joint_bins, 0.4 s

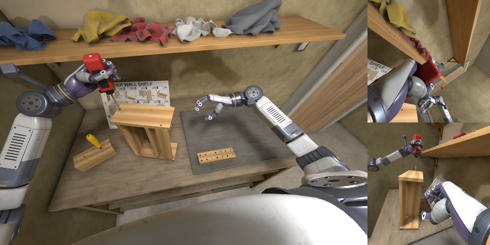R joints 19 49 -18 97 119 -64 -38, 487 -197 285, -17 69 -71, 60 64 48, 38, tips 15 20 124, 21 73 125, 4 73 125, -13 75 122, -28 76 109. L joints 33 40 -20 107 120 -40 34, 533 102 519, -24 -96 11, -97 23 -12, 0, tips 19 -40 119, 21 -53 120, 6 -43 118, -11 -42 111, -27 -61 110. Torso joints 872. Base. Head -14 52. Camera 120 -19 737, 60 -15 -79, -24 -97 0

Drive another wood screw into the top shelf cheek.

98 132 124 157 116 191 169 100 128 128 128 128 128 128 128 128 128 128 128 128 128 128 128 127 128 128 128 128 128 127 0 128 128 128 128 128 128 128 128 128 128 128 128 128 128 128 128 128 128 128 128 128
